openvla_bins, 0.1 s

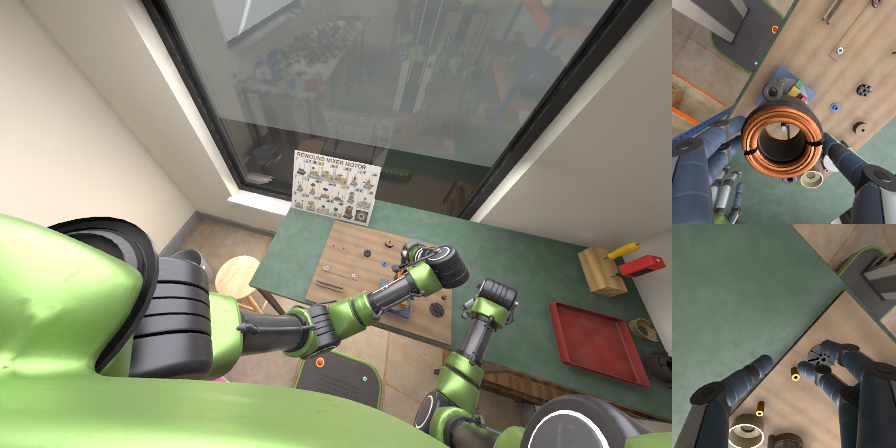R 493 298 811, -3 59 81, -88 37 -29, 38, tips 0 -21 145, 12 48 147, -12 21 147. L 238 173 733, 1 59 81, -23 -79 57, 75, tips 0 44 145, 12 -48 147, -12 -48 147. Base. Camera 947, 0 -57 -82

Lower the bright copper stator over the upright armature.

128 128 128 128 128 128 77 128 128 128 128 128 128 128 128 128 128 129 129 128 128 128 121 128 128 128 128 128 128 128 128 128 128 128 128
